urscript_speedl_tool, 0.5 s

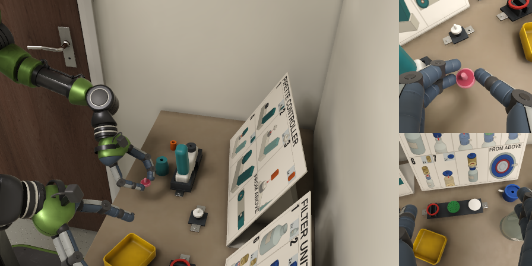R -148 583 440, 74 65 -19, -25 0 -97, 126, tips 0 -75 146, 12 74 147, -12 74 147. L -136 743 772, 69 63 -34, -60 25 -76, 19, tips 0 20 145, 12 -14 145, -12 -18 146. Base. Camera 828, 1 60 80, 100 -1 0

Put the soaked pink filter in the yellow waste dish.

speedl(in_tool([0.000, 0.000, 0.000, 0.00, 0.00, 0.00]), a=5) # right
rq_move(0) # right
set_thumb([0.000, 0.000, 0.000]) # right
set_index([0.000, 0.000, 0.000]) # right
set_middle([0.000, 0.000, 0.000]) # right
speedl(in_tool([0.097, 0.180, 0.091, -0.34, 0.10, 0.29]), a=5) # left
rq_move(247) # left
set_thumb([0.000, 0.000, 0.000]) # left
set_index([0.000, 0.000, 0.000]) # left
set_middle([0.000, 0.000, 0.000]) # left
set_base([0.000, 0.000, 0.000])
